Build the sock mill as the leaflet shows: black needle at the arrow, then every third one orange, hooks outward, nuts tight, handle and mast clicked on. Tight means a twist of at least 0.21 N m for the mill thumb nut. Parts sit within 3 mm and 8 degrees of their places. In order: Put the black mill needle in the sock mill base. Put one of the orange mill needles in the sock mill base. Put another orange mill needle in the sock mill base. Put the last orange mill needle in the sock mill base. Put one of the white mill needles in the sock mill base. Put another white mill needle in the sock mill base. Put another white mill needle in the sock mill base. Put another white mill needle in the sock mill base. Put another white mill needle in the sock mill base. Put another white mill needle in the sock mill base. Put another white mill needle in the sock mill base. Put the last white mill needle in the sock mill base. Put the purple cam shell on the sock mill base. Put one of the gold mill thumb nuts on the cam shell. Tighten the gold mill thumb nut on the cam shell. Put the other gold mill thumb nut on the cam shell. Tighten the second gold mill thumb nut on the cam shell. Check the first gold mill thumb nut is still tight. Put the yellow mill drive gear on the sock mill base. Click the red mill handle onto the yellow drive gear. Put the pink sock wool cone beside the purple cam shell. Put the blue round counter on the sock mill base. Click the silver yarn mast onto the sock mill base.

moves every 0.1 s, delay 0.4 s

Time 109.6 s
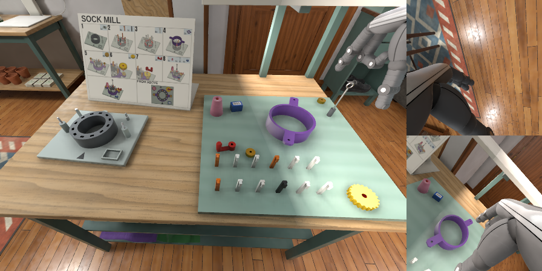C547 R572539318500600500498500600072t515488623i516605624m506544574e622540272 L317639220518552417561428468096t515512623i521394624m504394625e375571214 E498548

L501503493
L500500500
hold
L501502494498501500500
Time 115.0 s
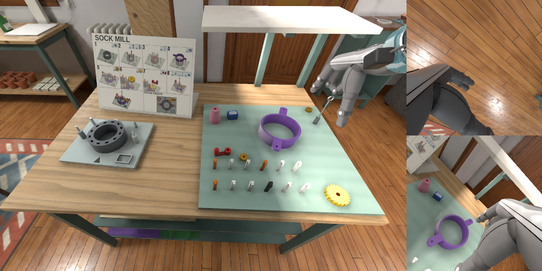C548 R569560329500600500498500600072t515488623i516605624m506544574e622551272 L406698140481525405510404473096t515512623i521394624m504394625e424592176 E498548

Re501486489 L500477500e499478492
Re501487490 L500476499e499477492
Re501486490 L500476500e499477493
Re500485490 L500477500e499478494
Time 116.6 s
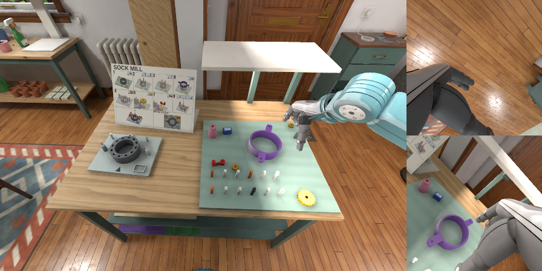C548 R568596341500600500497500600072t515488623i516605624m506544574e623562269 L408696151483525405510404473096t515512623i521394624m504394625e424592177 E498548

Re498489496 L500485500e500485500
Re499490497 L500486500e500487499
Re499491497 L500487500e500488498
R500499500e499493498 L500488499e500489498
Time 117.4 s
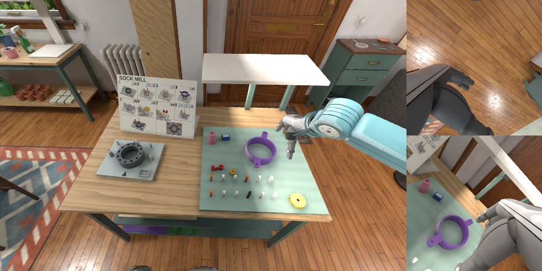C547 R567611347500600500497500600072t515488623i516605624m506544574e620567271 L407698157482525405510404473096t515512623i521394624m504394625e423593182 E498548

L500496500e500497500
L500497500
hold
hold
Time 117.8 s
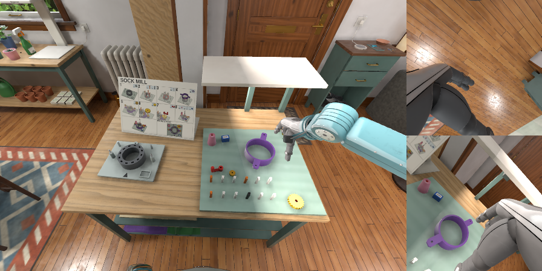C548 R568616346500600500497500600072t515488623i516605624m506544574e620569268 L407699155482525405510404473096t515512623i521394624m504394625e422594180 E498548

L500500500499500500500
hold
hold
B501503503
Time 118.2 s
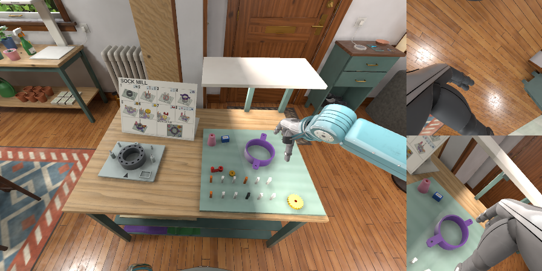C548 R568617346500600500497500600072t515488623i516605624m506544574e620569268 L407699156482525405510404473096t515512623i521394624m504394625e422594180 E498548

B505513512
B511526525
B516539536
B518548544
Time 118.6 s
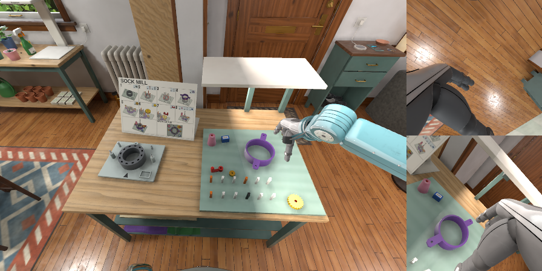C548 R568617346500600500497500600072t515488623i516605624m506544574e620569268 L407699155482524405510404474096t515512623i521394624m504394625e422594180 E498548

B519551546
B518547544
B515539537
B511528526
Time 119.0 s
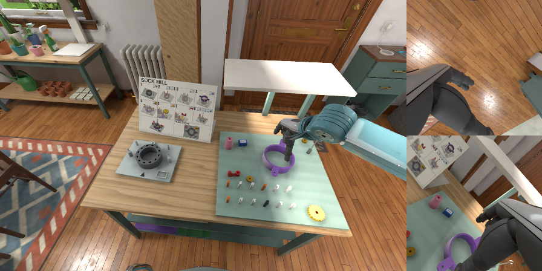C548 R561614348500600500495500600072t515488623i516605624m506544574e618566268 L404696154484524404511404474096t515512623i521394624m504394625e421591179 E498548

B506514513
B504507508
B509513516
B518526529
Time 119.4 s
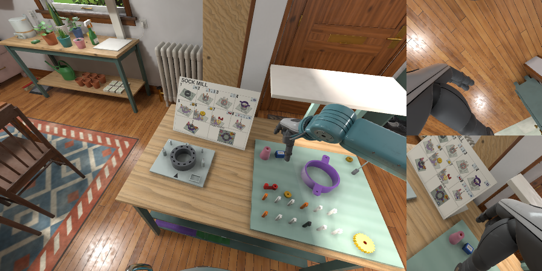C548 R565618347500600500497500600072t515488623i516605624m506544574e619570267 L404700156482524405510404474096t515512623i521394624m504394625e422595181 E498548

L497501502500500499500 B526538541
B530545547
L499500500 B530545548
B527540543
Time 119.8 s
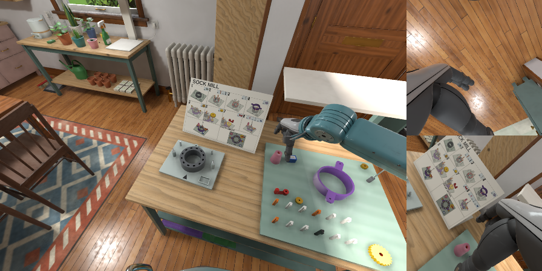C547 R566612349499600500495500600072t515488623i516605624m506544574e620565271 L408694156484524404511404474096t515512623i521394624m504394625e423590182 E498548

B521531534
B513519521
hold
hold
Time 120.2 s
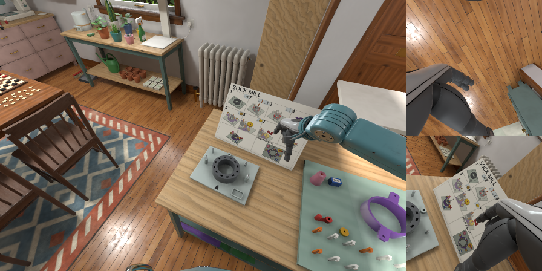C548 R564615350500600500495500600072t515488623i516605624m506544574e621568269 L407697156484524404510404474096t515512623i521394624m504394625e424592181 E498548

hold
hold
hold
hold
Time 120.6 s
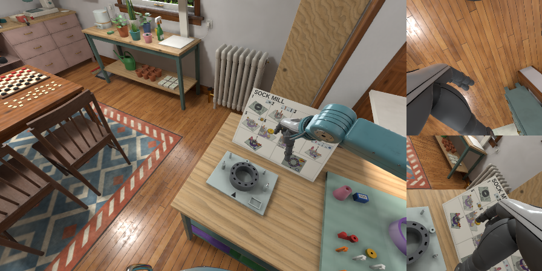C548 R575616345500600500498500600072t515488623i516605624m506544574e626569267 L413699155482524405509404474096t515512623i521394624m504394625e429593180 E498548

hold
hold
hold
hold
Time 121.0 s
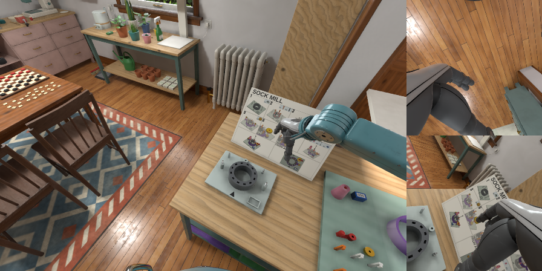C548 R574616345500600500498500600072t515488623i516605624m506544574e626569268 L412699156482524405510404474096t515512623i521394624m504394625e428593180 E498548

hold
E488504
E464512
E439520
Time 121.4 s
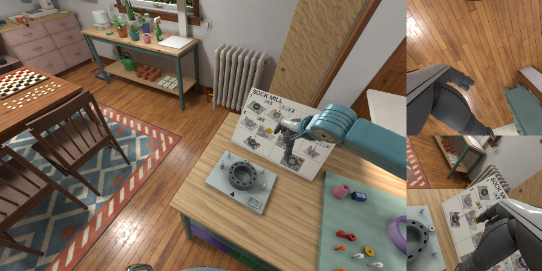C548 R574616345500600500498500600072t515488623i516605624m506544574e625569268 L412699156482524405510404474096t515512623i521394624m504394625e428593180 E498548

E428524
E439520
hold
hold
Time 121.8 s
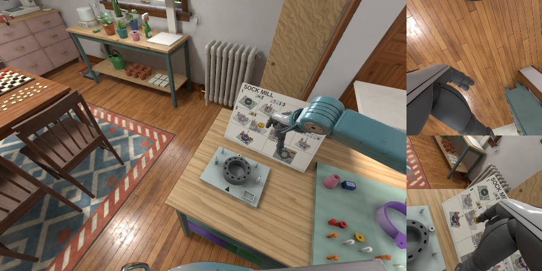C548 R558620351500600500491500600072t515488623i516605624m506544574e614572277 L409702151488524404511404474096t515512623i521394624m504394625e423597177 E494549

hold
hold
hold
hold
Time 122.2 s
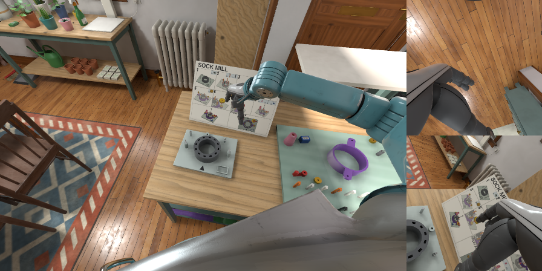C554 R527616364500600500466500594072t515488623i516605624m506544574e601569307 L435698132514524404518404478096t515512623i521394624m504394625e442593161 E480554

hold
Re499505498
Re496515494
Re492524491
R500500500e490528489
Re487529488
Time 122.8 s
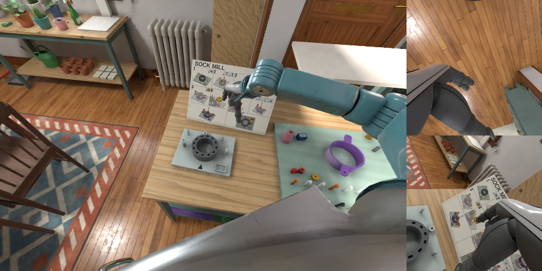C554 R526614367500600500464500593072t515488623i516605624m506544574e601567312 L439696133516524404518404478096t515512623i521394624m504394625e445591162 E479554

Re484529487
Re481530486
Re477530486
Re474529485
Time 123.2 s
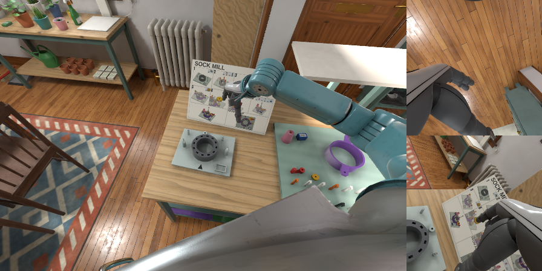C554 R526614367500600500464500593072t515488623i516605624m506544574e599575308 L439696133516524404518404478096t515512623i521394624m504394625e445591162 E479554

Re471527485
R500500500e470523486
Re480514491
hold
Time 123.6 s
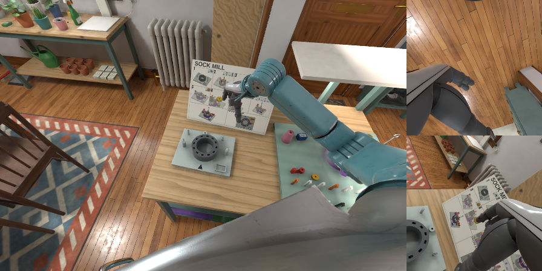C554 R526614367500600500463500593072t515488623i516605624m506544574e591588302 L439696133516524404518404478096t515512623i521394624m504394625e445591162 E479554

hold
R500500500
hold
R502499498t500504501i499497501
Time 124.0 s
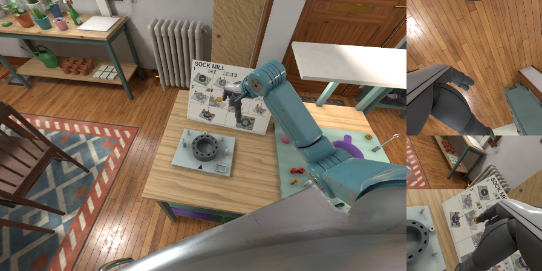C554 R524616365500600500464500593072t515488623i516605624m506544574e578600294 L437698131515524404518404478096t515512623i521394624m504394625e443593160 E479554

R509497493500499500500t500509501i499491501
R518496487500498500500t500511501i500489501
R530494479500496500500t500513500i500488500
R540492473500494500500t500512500i500488500
R546493469499490500500t500513500i500487500
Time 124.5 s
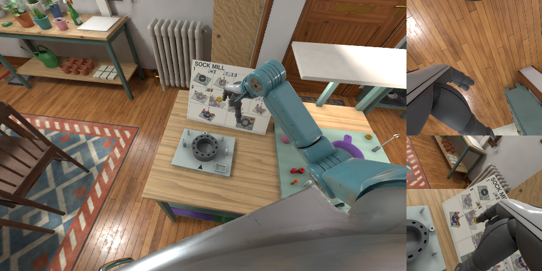C554 R525616364500600500464500593071t515488623i516605624m506544574e578600294 L437698131515524404518404478096t515512623i521394624m504394625e443593160 E479554

R549495466499487500500t500514500i500487500e544488460
R550498465500485500500t500513500i500488500e539487453
R550502465500484500500t500511500i500488500e532486450
R550506466499483500500t500509500i500490500e523487450
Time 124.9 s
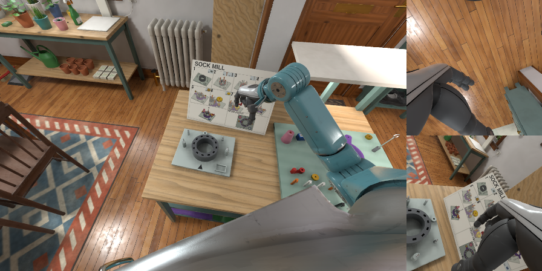C554 R537613356500600500459500591048t515503624i515590625m506544574e590598286 L437698131515524404518404478096t515512623i521394624m504394625e443593160 E479554

R550510467499483500500t500507500i500495500e515489452
R550515467499483499500t500502500i500497500e509490456
R549519467500483499500i499500500
R547523468500482500500t500504499i500494499m500500499
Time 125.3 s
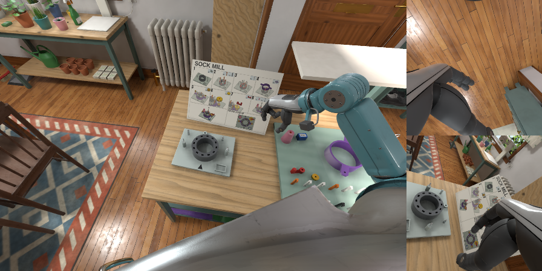C554 R560610344500600501440499580026t515518624i515574625m506543574e609591269 L439696133515524404518404478096t515512623i521394624m504394625e445591162 E479554

R546527469499482500500t500502500i500499500m500500501
R545531470499483499500t500505499i501495499m500500499
R543534472499483499500t500499500i500502500m500500501
R541536472499483500500t500499500
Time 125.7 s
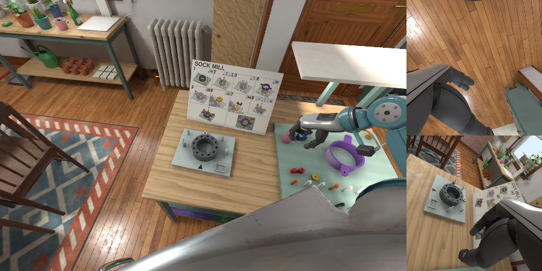C554 R581616330500600501422500563018t515523624i515569625m506543574e613587249 L439696133516524404518404479096t515512623i521394624m504394625e445591162 E479554

R539538473500484500500
R538539474500486499500
R536538476500488499500
R532534479500491499500
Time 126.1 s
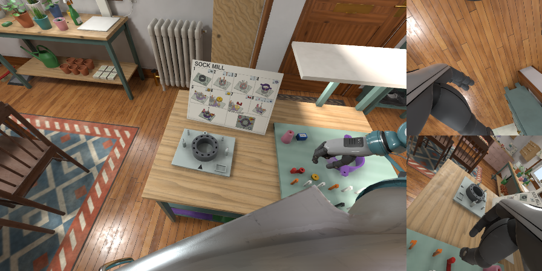C554 R600629317500600500408500540013t515527624i516566625m506543574e614584241 L439696133516524404518404478096t515512623i521394624m504394625e445591162 E479554

R527529481500494499500
R522523485
R516516490499499499500
R508508495
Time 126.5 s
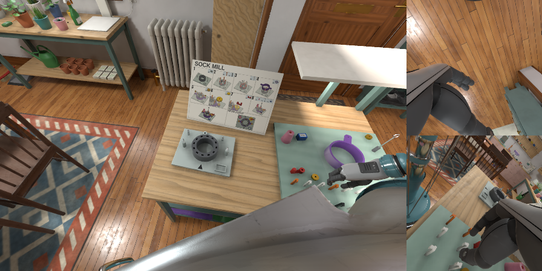C554 R617646306499600500402499520015t515525624i515568625m506543574e615582242 L439696133516524404518404478096t515512623i521394624m504394625e445591162 E479554

hold
hold
hold
R502503497500502499500
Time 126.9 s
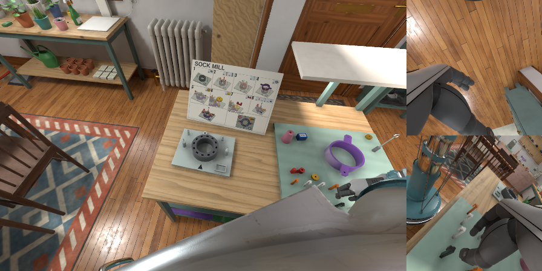C554 R626656299499600500401499515015t515525624i515568625m506543574e616583245 L439696133516524404518404478096t515512623i521394624m504394625e445591162 E479554

R504506494501503499500
R503508495
R501509498500501500500
R500511500
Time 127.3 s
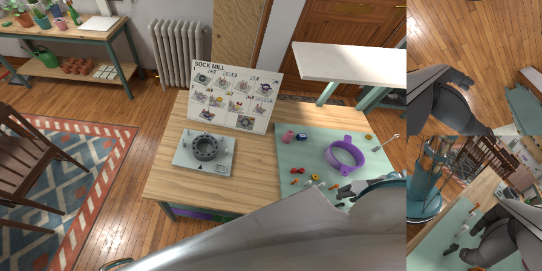C554 R627656299500600500401500515015t515525624i515568625m506543574e616583245 L439696133516524404518404478096t515512623i521394624m504394625e445591162 E479554

R501511500
R501509500
R500506500
R500503500
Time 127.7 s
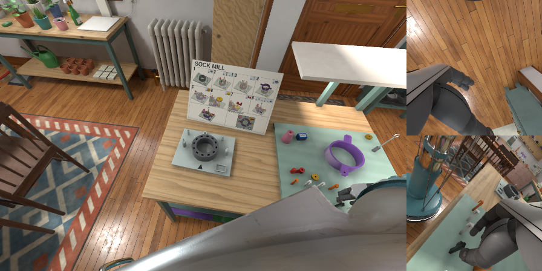C554 R628660297500600500402500518015t515525624i515568625m506543574e615584245 L439696133516524404518404478096t515512623i521394624m504394625e445591162 E479554

hold
hold
hold
R500500499
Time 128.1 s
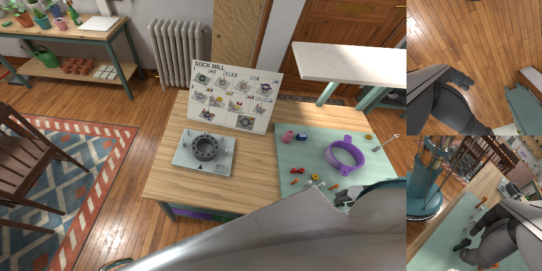C554 R628663297501600500402500518015t515525624i515568625m506543574e614585247 L439696133516524404518404478096t515512623i521394624m504394625e445591162 E479554

hold
R500500499500500501500
hold
hold
Rt500502500i500499500
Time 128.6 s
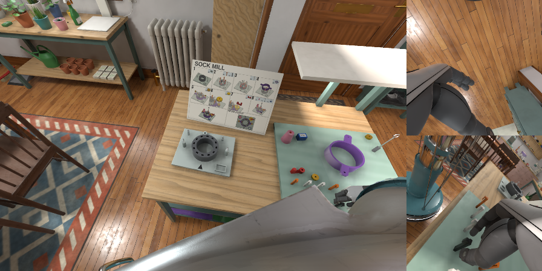C554 R628664297501600500402501518015t515525624i515568625m506543574e614585247 L439696133516524404518404479096t515512623i521394624m504394625e445591162 E479554

Rt500504500i500497500
hold
Rt500503500i500497500
Rt500503500i500497500
Rt500503500i500497500
Ri500497500
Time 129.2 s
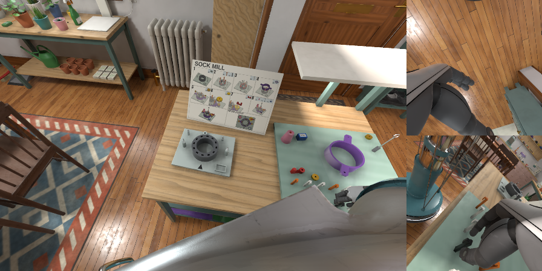C554 R628664297500600500402500518013t515527624i516567625m506543574e614585247 L439696133516524404518404478096t515512623i521394624m504394625e445591162 E479554

Rt500503500i500497500
Rt500503500i500497500
Ri500497500
Rt499503500i500496500
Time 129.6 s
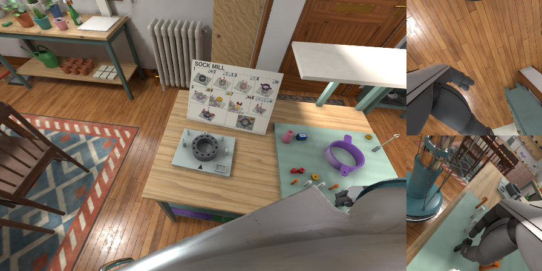C554 R628664297500600500402500518007t515531624i516564625m506543574e614585247 L439696133516524404518404478096t515512623i521394624m504394625e445591162 E479554

Rt499503500
Ri500496500
Rt500499500i500499500
Rt501504499i501495499m500500499
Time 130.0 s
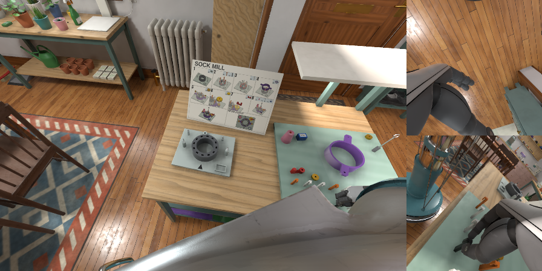C554 R628664297500600500402500518002t516534624i516560625m506543574e614585247 L439696133516524404518404478096t515512623i521394624m504394625e445591162 E479554

Rt501509497i501491497m500500497
Rt502513496i502489496
Rm500500497
Rt501513496i502489496m500500497
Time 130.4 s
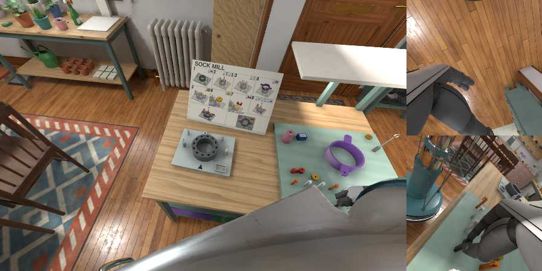C554 R628664297500600500402500518001t515535624i516558626m506543574e614585247 L439696133516524404518404478096t515512623i521394624m504394625e445591162 E479554

Rm500500497
Rt501512496m500500497
R500498500m500500497
R499488500
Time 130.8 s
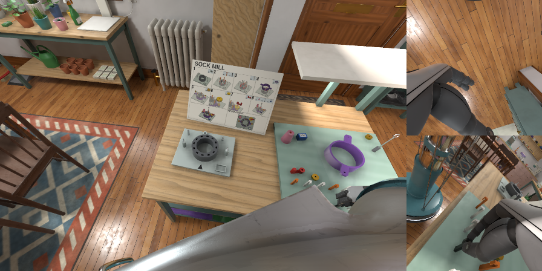C554 R628664297500600500402500518000t515537624i516556625m506543571e614585247 L439696133516524404518404478096t515512623i521394624m504394625e445591162 E479554

R499476499m500500497
R500463499
R499455500t502512496m500500497
R493459503
R484469506
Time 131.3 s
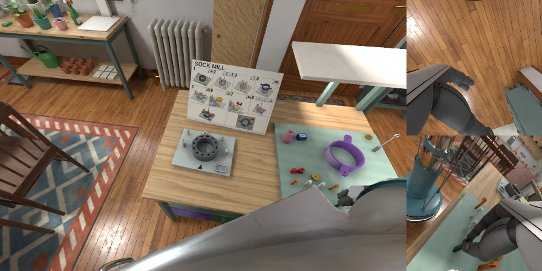C554 R628662297500600500402500518000t515537624i516557625m506544567e615585246 L439696133516524404518404479096t515512623i521394624m504394625e445591162 E479554

R468480513m500501498
R453488520
R445494524500501501500
R443497524
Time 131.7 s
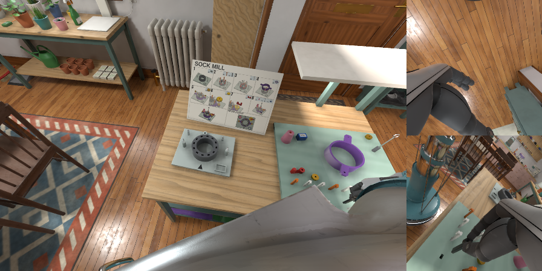C554 R627645297500600500402500518000t515537624i516557625m506544564e617579238 L439696133516524404518404479096t515512623i521394624m504394625e445591162 E479554

R443500524
R443502524
R443502525501501502500
R443502525
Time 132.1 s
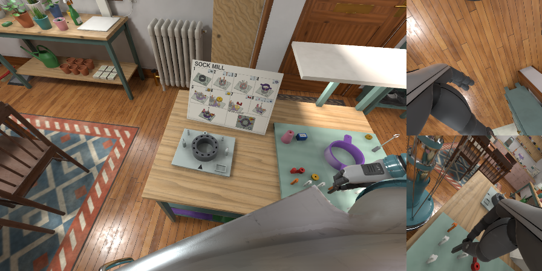C554 R609638304500600500402500518000t515537624i516557625m506545562e615581237 L439696133516524404518404478096t515512623i521394624m504394625e445591162 E479554

R443503524
R443504524500501501500
R443503525
R443503525501501501500e476521532
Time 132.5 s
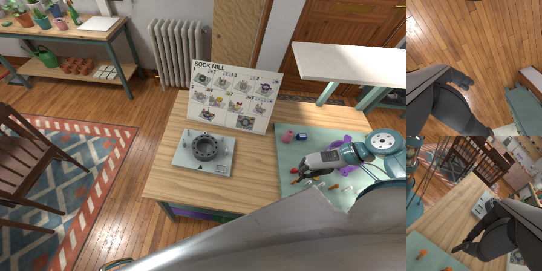C554 R584639314499600500402499519000t515537624i516557625m506545562e612587243 L439696133516524404518404478096t515512623i521394624m504394625e445591162 E479554

R443504524501501501500e471521532
R443504524e467519533
R443503525500501501500
R443503524
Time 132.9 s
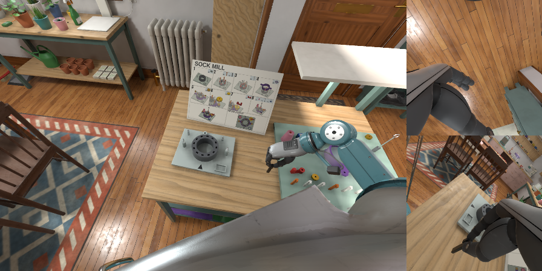C554 R560640325499600500402499520000t515537624i516557625m506545562e606595256 L439696133516524404518404479096t515512623i521394624m504394625e445591162 E479554

R443503524501501501500
R444503524
R449503521
R455503519
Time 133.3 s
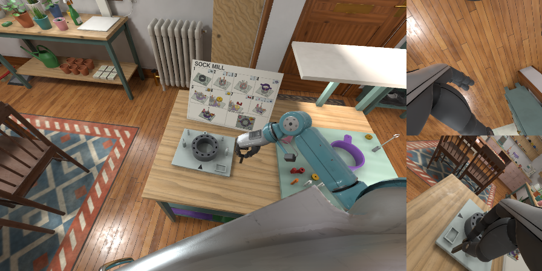C554 R535642335498600500402498521000t515537624i516557625m506545562e592603270 L439696133516524404518404479096t515512623i521394624m504394625e445591162 E479554

R463502516e467500516
R471501512
R483501506
hold
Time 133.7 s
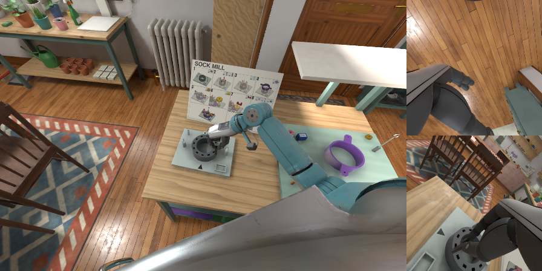C554 R511643345497600500402497522000t515537624i516557625m506545562e575606284 L439696133516524404518404479096t515512623i521394624m504394625e445591162 E479554

hold
R501500500
hold
hold
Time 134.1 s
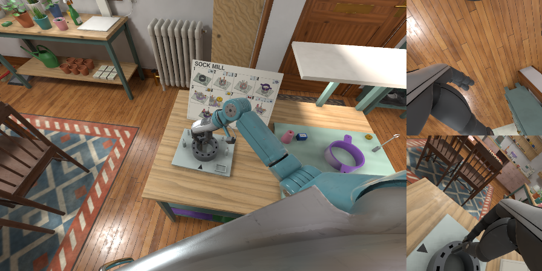C554 R499643350497600500402497522000t515537624i516557625m506545562e564605289 L439696133516524404518404479096t515512623i521394624m504394625e446591162 E479554

R503501496500503501500
R506502492500505501500
R505501494
hold
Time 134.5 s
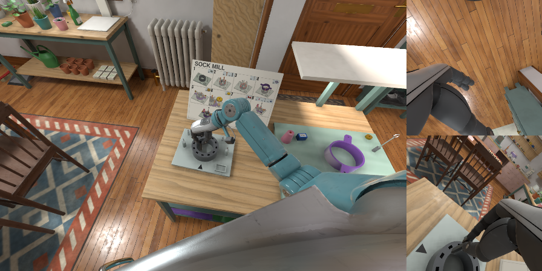C554 R499643350497600501403497522000t515537624i516557625m506545562e564605289 L439696133516524404518404478096t515512623i521394624m504394625e445591162 E479554

hold
hold
R500501499500501500500
R500502499500501499500
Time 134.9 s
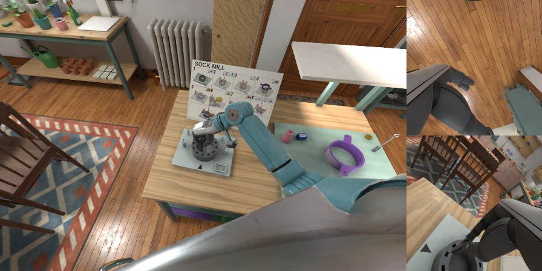C554 R500644348496600501404496526000t515537624i516557625m506545562e566606286 L439696133516524404518404478096t515512623i521394624m504394625e445591162 E479554

R500503500500501499500
R500503500500501499500
R500504499
R499504499
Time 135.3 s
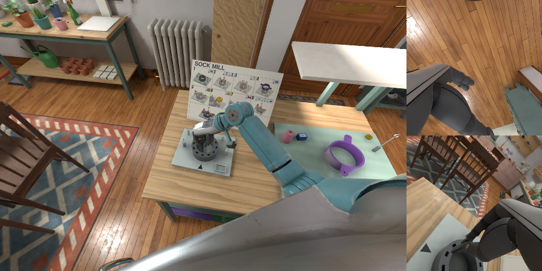C554 R500644348496600501404496527000t515537624i516557625m506545562e566607286 L439696133516524404518404478096t515512623i521394624m504394625e445591162 E479554

R499505500
R500506500
R500506500
R500506500
